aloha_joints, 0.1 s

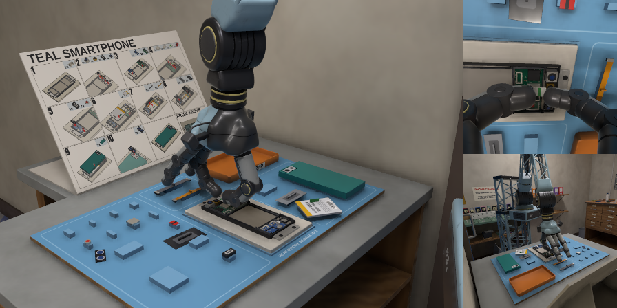R joints 35 32 -2 121 6 22 -20, 528 -332 901, 8 -3 -100, 93 -36 9, 7, tips 0 -17 158, 30 111 168, 0 14 160, -30 111 167. Torso joints 527. Camera 226 430 1308, 32 -87 -37, -94 -35 0
[0.603, 0.559, -0.030, 2.109, 0.103, 0.389, -0.353, 0.05, 0.000, -0.017, 0.158, 0.030, 0.111, 0.168, 0.000, 0.014, 0.160, -0.030, 0.111, 0.167, 0.527]

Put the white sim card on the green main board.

[0.629, 0.567, -0.027, 2.120, 0.100, 0.363, -0.375, 0.00, 0.000, -0.014, 0.157, 0.030, 0.110, 0.168, 0.000, 0.010, 0.159, -0.030, 0.111, 0.167, 0.527]
